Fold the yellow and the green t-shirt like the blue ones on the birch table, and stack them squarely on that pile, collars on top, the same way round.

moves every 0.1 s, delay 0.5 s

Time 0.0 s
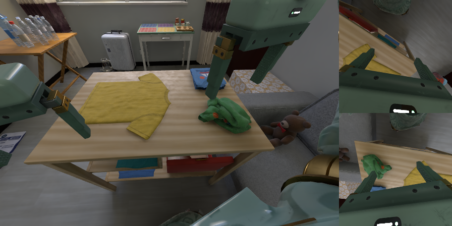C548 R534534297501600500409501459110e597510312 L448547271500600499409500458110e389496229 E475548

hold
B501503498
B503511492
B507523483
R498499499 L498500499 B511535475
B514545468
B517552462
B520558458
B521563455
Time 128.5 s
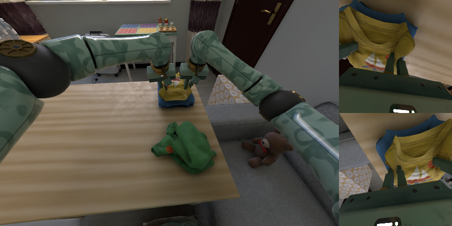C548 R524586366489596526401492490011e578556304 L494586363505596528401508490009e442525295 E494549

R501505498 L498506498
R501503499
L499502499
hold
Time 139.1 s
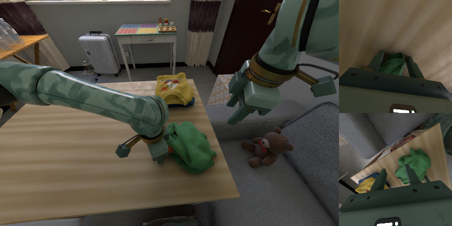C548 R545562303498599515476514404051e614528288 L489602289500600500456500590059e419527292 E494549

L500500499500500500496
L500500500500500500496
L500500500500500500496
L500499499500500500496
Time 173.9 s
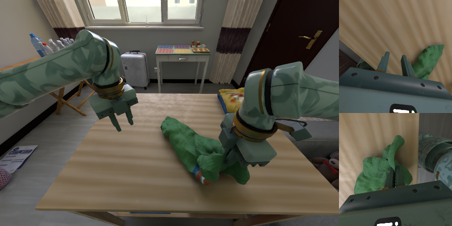C541 R542577287500600500505500400004e613534282 L463572313500600500576500565033e398536288 E500541

hold
hold
R500499499
hold
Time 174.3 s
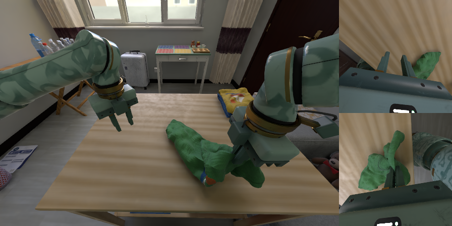C541 R543570284500600500501500400004e614528280 L463572313500600500576500565033e398536288 E500541

hold
hold
hold
hold
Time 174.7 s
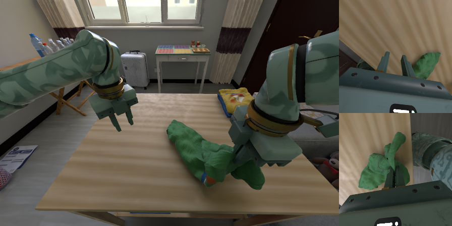C541 R543569284500600500501500400004e614528280 L463572313500600500576500565033e398536288 E500541

R499499501500501502500 L505498499501502499540
R497499502500501505500 L511496498501504497540
R496499503500500508500 L517494498502507495540
R495498503500500510500 L520493498502508494540
R494498504500500512500 L524492497503510493540
R493498505500500514500 L527491496503511492516
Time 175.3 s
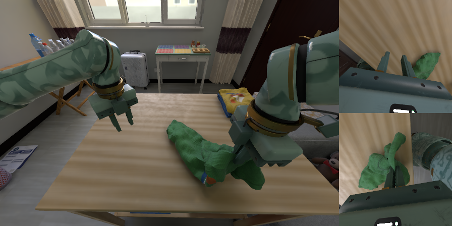C541 R543569284500600500501500400004e614528280 L463572313500600500576500565033e398536288 E500541

R492498506500500515500 L531490496503513491500
R491498506500500516500 L533489496503514491500e519514509
R491498506500500517500e509525487 L534489496504514490500
R491498506500500517500 L535489496504514490500
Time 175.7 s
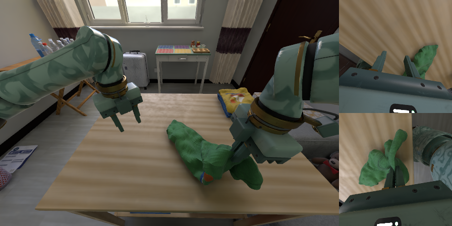C541 R542569285490599499501500400004e616532278 L469570312506600502581494558064e401538289 E500541

R491498507500501517500 L535489496504514490500
R491497507500501517500 L534489496504514490500
R491497506500500516500 L531489496504513490500
R492498506500500515500 L529490496503512491500
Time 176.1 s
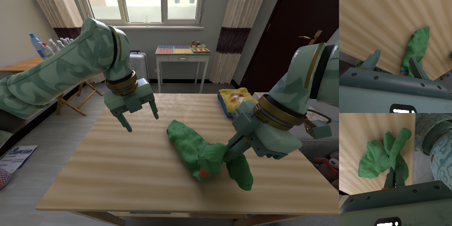C541 R538568288470595499501499400004e621540273 L482566311519598504589481542080e408541293 E500541

R493498505500500513500 L526492497503510492500
R494498504500501511500 L522493497502509493500
R495498503500501509500 L517494497502508495500e517511501
R496499502500500507500 L513495498502506496500
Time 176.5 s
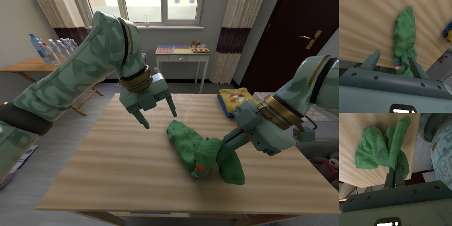C541 R535568291448585499501500400004e625549268 L496562310533594504592467522080e417547296 E500541

L508497498
hold
hold
hold
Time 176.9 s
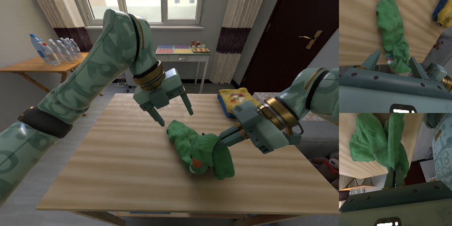C541 R532567293433574499501500400004e627555263 L507558309544590501589456506080e425551298 E500541

hold
hold
hold
R499499499
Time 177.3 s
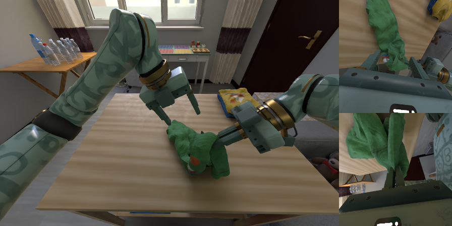C541 R531567294428570499501500400004e628557261 L511557308548588500588452501080e429554298 E500541

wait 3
R500499500501497499500 L495500499498497499500
R500499500503494497500 L491500498496494498500
R500498500504492495500 L487499497494492497500
R501498501504492495500 L486499496493491497500
R501498501504491495500 L486499495493490497500
R500498501504491494500 L486500496493489497500
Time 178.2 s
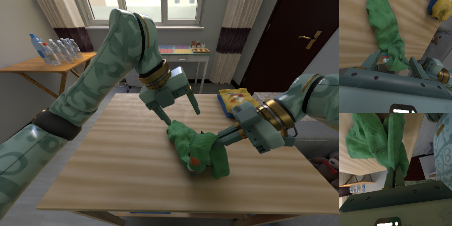C541 R531567294428570499501500400004e627557262 L511557308548588501588452501080e429554298 E500541

R500498501504490494500 L486500496492489496500
R500498501505489494500 L485499496492488496500
R501498501505488493500 L486499496492488497500
R501497501506488493500 L487499496491487496500
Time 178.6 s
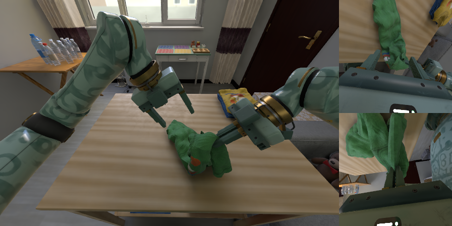C541 R531567294433574495513504401004e625556267 L505557307551586499585450516080e421555296 E500541

R501497501506488493500 L488500496490487496500
R501498501506487493500 L489500496490486496500
R501498501505487492500 L492500496490486496500e487507493
R500498501506487492500 L494499496490486496500e489507493
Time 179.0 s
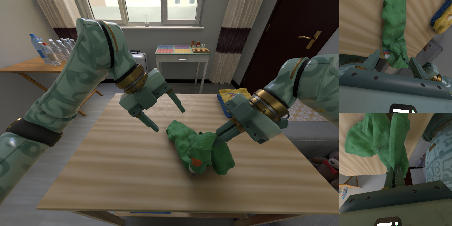C541 R531566295441580490528509405004e621553273 L499557306556583499578448536080e413557293 E500541

R501497502506487492500 L496499497490487496500
R501497501506487492500 L498500497489487496500
R501497501506487492500 L500501497488487495500
R501498502506487493500 L500501497488487495500
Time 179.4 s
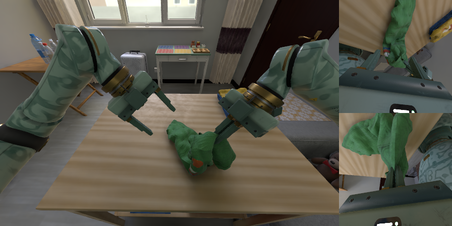C541 R532565296452587487546512412004e616549278 L495557304561579499565450557080e406559290 E500541

R501498502506487493500 L500501497488488496500
R501497501506487492500 L500502497488489496500
R501497501505487492500 L501503497488489496500
R500498501505488493500 L501503497489489496500
